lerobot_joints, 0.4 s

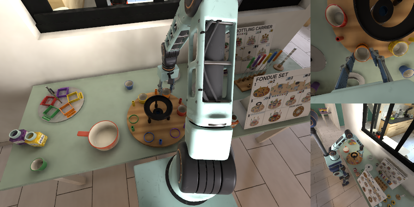R joints 16 43 9 106 -11 33 -6, 505 -70 84, -1 0 -100, -12 99 0, 56. Torso joints 405. Base. Camera -11 118 750, 55 -13 -83, -23 -97 0
{"j1.pos": 15.6, "j2.pos": 42.7, "j3.pos": 9.0, "j4.pos": 105.8, "j5.pos": -11.2, "j6.pos": 32.7, "j7.pos": -6.1, "grip.pos": 40, "t1.pos": 405.0, "forward.pos": 0.0, "left.pos": 0.0, "turn_left.pos": 0.0}

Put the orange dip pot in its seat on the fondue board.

{"j1.pos": 15.2, "j2.pos": 44.3, "j3.pos": 8.6, "j4.pos": 105.8, "j5.pos": -11.5, "j6.pos": 31.1, "j7.pos": -5.8, "grip.pos": 33, "t1.pos": 405.1, "forward.pos": 0.0, "left.pos": -0.2, "turn_left.pos": 0.0}
